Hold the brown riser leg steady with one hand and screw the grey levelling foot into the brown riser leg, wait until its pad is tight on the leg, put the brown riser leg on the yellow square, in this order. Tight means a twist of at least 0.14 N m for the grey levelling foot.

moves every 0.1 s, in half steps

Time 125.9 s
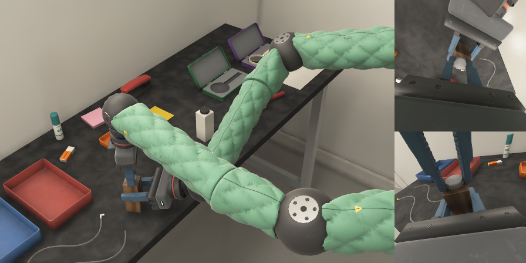C540 R449733474403521514514500599040e570682566 L455722473500600499495499400029e551665388

L504494498502614499500
L504496498502614499500
L504494498502614499500
L504494498502614499500e504486536
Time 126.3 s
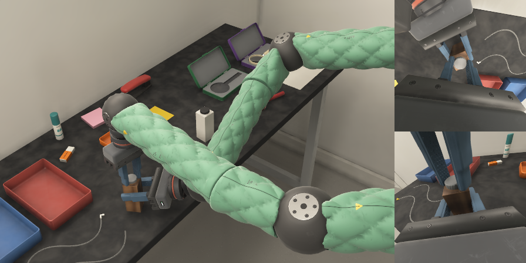C540 R449733474403522514514500599040e570682566 L455722473500600499430499429029e551664388

L504494500502612499500
L504496500502612499500
L504496500502614499500e505490538
L504494500502614499500
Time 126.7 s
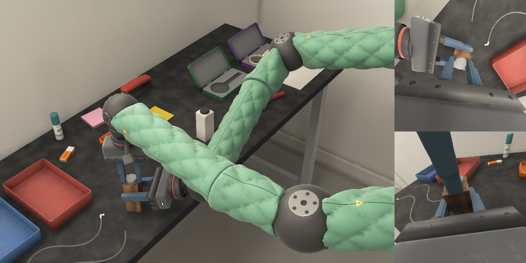C540 R449733474403522514514500599040e570682566 L455722473499600500401499514029e550662387

L504494498502614499500
L504494498500614500500
L504496500500614500500e505492542
L504496500500616500500
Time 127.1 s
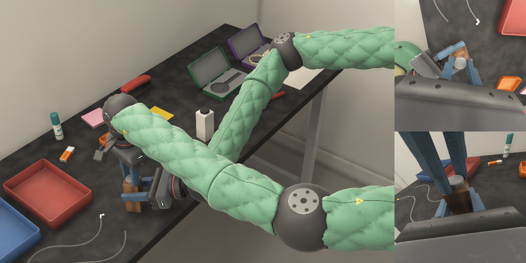C540 R449733474403522514514500599040e570682566 L455722473499600500443500582029e550661386

L506496499500616500500
L505496497500614500500e503494538
L504496498499612498500
L504496498499614498500
